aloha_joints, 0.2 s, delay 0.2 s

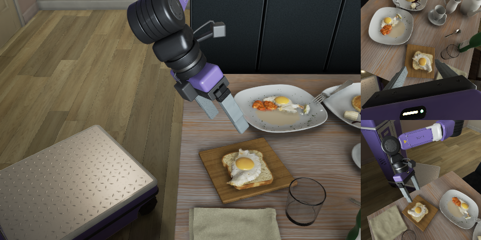R joints 70 91 92 70 116 95 44, 269 -693 152, 40 -29 -87, -12 -96 26, 88. Torso joints 249. Camera -160 -1073 606, 49 61 -63, 76 -64 -3
[1.230, 1.595, 1.614, 1.224, 2.033, 1.666, 0.768, 0.80, 0.249]

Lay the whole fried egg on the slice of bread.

done
